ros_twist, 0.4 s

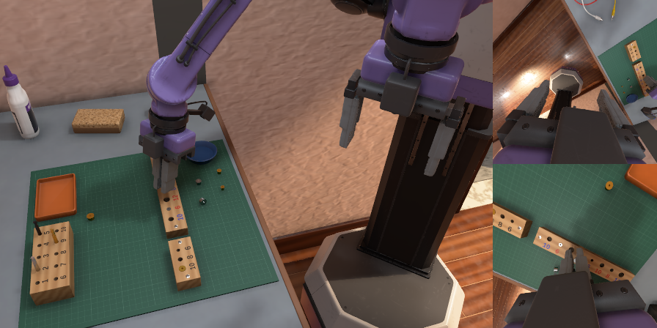R 526 -429 55, 22 -3 -97, -13 -99 0, 9. L 547 -45 318, 0 0 -100, 0 -100 0, 94. Camera 1012 8 675, -66 -35 -67, -48 88 1

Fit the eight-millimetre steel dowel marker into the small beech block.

right_twist: {linear: {x: 0.148, y: 0.137, z: 0.026}, angular: {x: 0.01, y: 0.01, z: 0.29}}
right_gripper: {position: 0.007}
left_twist: {linear: {x: 0.000, y: 0.000, z: 0.000}, angular: {x: 0.00, y: 0.00, z: 0.00}}
left_gripper: {position: 0.094}
